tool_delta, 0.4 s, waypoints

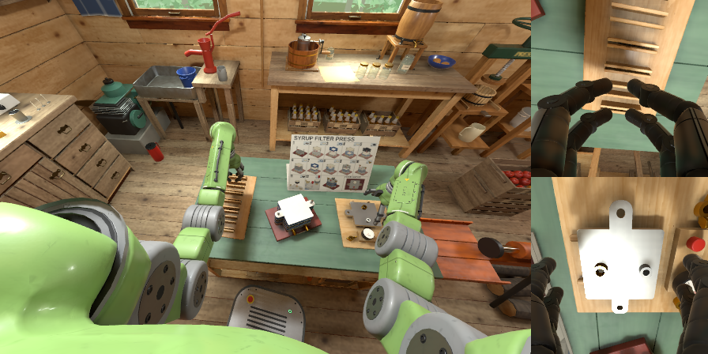R 495 745 379, -1 100 -1, -4 -1 -100, 126, tips 18 -74 147, 18 74 146, -18 74 147, -18 -74 147. L -149 671 500, 0 100 0, -100 0 1, 14, tips 18 15 146, 18 -15 146, -18 -15 147, -18 15 147. Base. Camera 841, 0 80 60, 100 0 0

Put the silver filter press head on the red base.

R505499514501501501500t500499501i500499501m500499500r500500500 L500500500500500500500t500499500i500499501m500500500r500500499 B500500500
